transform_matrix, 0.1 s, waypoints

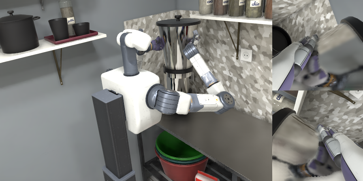R 560 96 613, 21 97 13, 96 -17 -24, 29, tips 56 104 74, 27 144 96, 5 153 102, -18 145 98, -40 123 85. L 530 194 612, 71 -69 12, -70 -67 25, 30, tips 55 -104 75, 27 -144 96, 4 -154 101, -17 -145 97, -40 -124 84. Base. Camera -636 -963 1014, 54 74 -41, 77 -63 -11
right matrix: 0.210 0.955 0.207 0.560 -0.171 -0.173 0.970 0.096 0.963 -0.239 0.127 0.613; gripper: 0.029; thumb: 0.056 0.104 0.074; index: 0.027 0.144 0.096; middle: 0.005 0.153 0.102; ring: -0.018 0.145 0.098; little: -0.040 0.123 0.085
left matrix: 0.090 -0.696 0.712 0.530 0.263 -0.673 -0.691 0.194 0.961 0.249 0.123 0.612; gripper: 0.030; thumb: 0.055 -0.104 0.075; index: 0.027 -0.144 0.096; middle: 0.004 -0.154 0.101; ring: -0.017 -0.145 0.097; little: -0.040 -0.124 0.084
base: 0.000 0.000 0.000

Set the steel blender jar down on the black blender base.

right matrix: 0.215 0.963 0.164 0.546 -0.154 -0.132 0.979 0.116 0.965 -0.235 0.120 0.615; gripper: 0.033; thumb: 0.055 0.100 0.081; index: 0.027 0.144 0.097; little: -0.039 0.117 0.090
left matrix: 0.092 -0.730 0.678 0.529 0.254 -0.641 -0.724 0.173 0.963 0.239 0.127 0.614; gripper: 0.039; thumb: 0.062 -0.094 0.083; index: 0.027 -0.143 0.097; ring: -0.018 -0.144 0.098; little: -0.041 -0.115 0.093
base: 0.001 0.013 0.030
